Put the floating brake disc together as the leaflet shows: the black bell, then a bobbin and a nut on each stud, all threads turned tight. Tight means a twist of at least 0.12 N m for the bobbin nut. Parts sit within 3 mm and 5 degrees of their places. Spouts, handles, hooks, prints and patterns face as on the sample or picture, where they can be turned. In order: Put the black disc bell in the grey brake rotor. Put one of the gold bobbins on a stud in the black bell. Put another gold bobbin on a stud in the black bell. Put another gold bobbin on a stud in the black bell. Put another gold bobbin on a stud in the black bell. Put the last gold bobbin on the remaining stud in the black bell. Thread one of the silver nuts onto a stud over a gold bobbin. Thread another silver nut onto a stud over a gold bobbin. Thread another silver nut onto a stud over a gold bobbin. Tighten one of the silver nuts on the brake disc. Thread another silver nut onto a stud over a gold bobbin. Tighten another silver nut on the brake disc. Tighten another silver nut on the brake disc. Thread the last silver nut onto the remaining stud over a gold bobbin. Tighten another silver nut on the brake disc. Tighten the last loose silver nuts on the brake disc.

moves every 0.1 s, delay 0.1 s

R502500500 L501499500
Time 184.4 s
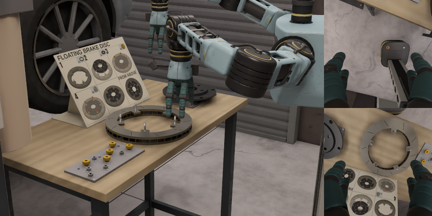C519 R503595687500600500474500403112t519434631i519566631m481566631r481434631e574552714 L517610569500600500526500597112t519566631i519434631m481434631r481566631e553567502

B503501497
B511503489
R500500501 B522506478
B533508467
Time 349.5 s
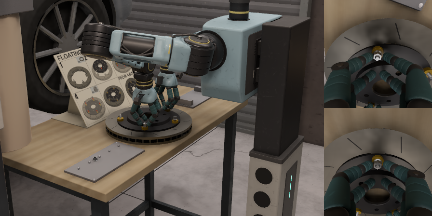C519 R509654689495599491588500452018t518483631i519517631m481515630r481485630e572591740 L489654651501599510401500510016t519516630i519484631m481487629r481513629e460567582

R510500499500433500500r500497501 L492499496500430500500
R510499501501433500500t500499500 L493500495500430500500r500502501
R510499502501433500500 L493500493500429501500e499503502
R509499504500434500500 L495500491500429501500e499502502
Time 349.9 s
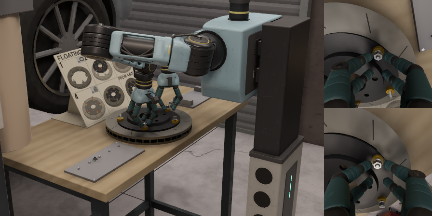C519 R512654689503599490595500532020t518482631i519518631m481518631r481482631e571590740 L486654650493599507428500430018t519517631i519483631m481483631r481516631e460569583

R508499505500434500500 L497499490500429500500r500501500e500503503
R506500507500434500500 L499499489500430500500e500505502
R505500508501433500500 L502500489500430500500e499505500
R503500509501433500500 L504500489500430501500e499506500
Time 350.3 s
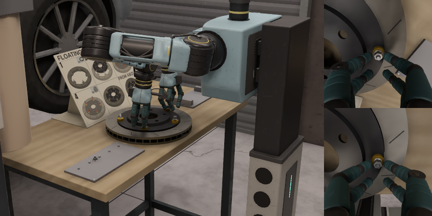C519 R515654691509599495541500591020t518482631i519518631m481518631r481482631e569588740 L485654646490599499508500400018t519517631i519483631m481483631r481517631e460570583

R501500509501433500500 L506500491500429501500e499507500
R499499509500434500500 L507500492500431500500e499505498
R497499508500434499500 L507499494500443500500
R495499507501433500500 L506499496500457500500
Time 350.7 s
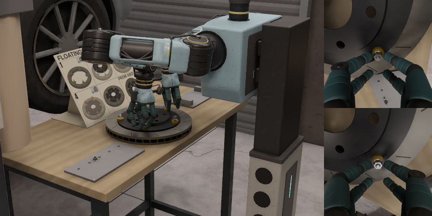C519 R515654695509599504460500592020t518482631i519518631m481518631r481482631e568585740 L487654643494599491581500441018t519517631i519483631m481483631r481518631e460572583

R494500506501433500500 L504500498500475501500
R493500504501433500500e499491501
R492499503500434500500e498489500
R492499501500436500500e499492500
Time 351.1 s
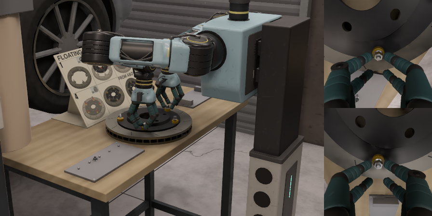C519 R512655697503599510405500532020t518482631i519518631m481518631r481482631e568582740 L488654642496599490595500468018t519517631i519483631m481483631r481518631e460573583

R493499500500446500500e500496500
R495499498501458500500e498497499
R497499499501475500500
hold
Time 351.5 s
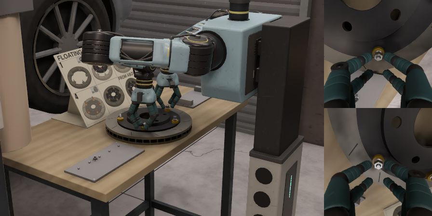C519 R509654698497599510405500470020t518482631i519518631m481518631r481482631e568581740 L488654642496599490595500468018t519517631i519483631m481483631r481518631e460573583

R500500499
hold
hold
Rt500505500i500495500m500496500r500505500 Lt500494500i500505500m500505500r500495500
R501499499499501500500 L501499499501502500500
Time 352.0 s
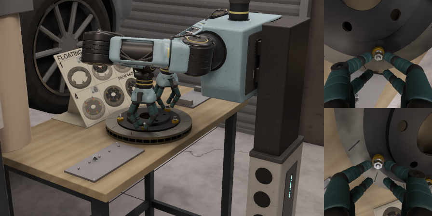C519 R509654697496599510406500465020t518482631i519518631m481518631r481482631e568581740 L488654642496599490595500468018t519517631i519483631m481483631r481517631e460573583

R501499499499502500500i500495500m500496500r500505500 L501499499501504500500t500494500r500495500
R501499499500503500500t500505500i500495500m500496500r500505500 L500499500500507500500t500500499i500504500m500504500r500495500
R501499500500504500500i500499500m500496500 L498500501500515500500t500489495i500515493m500514494r500486494
R502499500500507500500t500506498i500490496m500492497r500509496 L497500502500525500500t500480490i500528484m500526485r500474485
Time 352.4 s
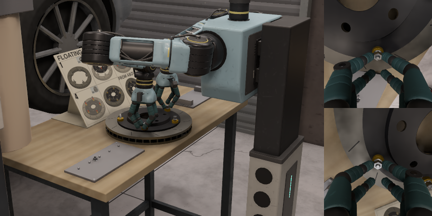C519 R509654697497599510406500467011t518487631i519514632m481513631r481488631e568581740 L488654642496599490592500462011t519513632i519486632m481489631r481512631e460573583

R503500500500515500500t500517491i500473485m500476487r500525486 L496500503500541500500t500476487i500532479m500529480r500471480
R504500500500526500500t500525484i500461472m500466475r500535474 L495499505500554500500t500478488i500530481m500523484r500477484e501495503
R507499499500543500500t500522487i500465477m500473481r500527481 L495499507500561500500t499479490i500529483m500521487r500479487e501492503
R509499498500558500500t500521489i500467480m500475484r500524484 L496499508500564500500t499479489i500530481m500523485r500477485e501492502
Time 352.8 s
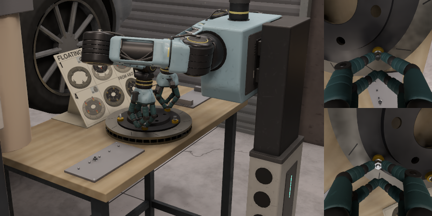C519 R510655698499599510401500489007t518489630i519511630m481506628r481496628e568582740 L486654644492599494560500420006t519511630i519489630m481495628r481505628e460571583

R510499497500567500500t500524487i500463475m500471480r500528480 L498499509500565500500t499478488i500531480m500524484e500494499
R510499495500570500500t500525486i500462473m500470478r500530478 L500499509500565500500e500496498
R509499493500571500500 L502499509500565500500i500531481m500523485e500496498
R508499491500572500500r500529478 L504499509500565500500e500495499
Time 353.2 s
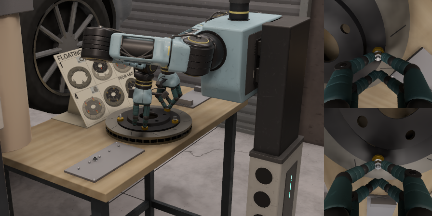C519 R514655696507599508424500565006t518489630i519512631m481506628r481496628e568584740 L485654647490599501484500401006t518511630i519489630m481495628r481505628e460569583

R506499490499572500500 L506499508500565500500e500495499
R504499489500572500500t501524486i500463474m500471479r500528479 L507499507500565500500e500496499
R501499489500571500500 L509499505500565500500e500497498
R499499489500571500500t500523487i500463475m500471480 L510499504501565500500e501497500
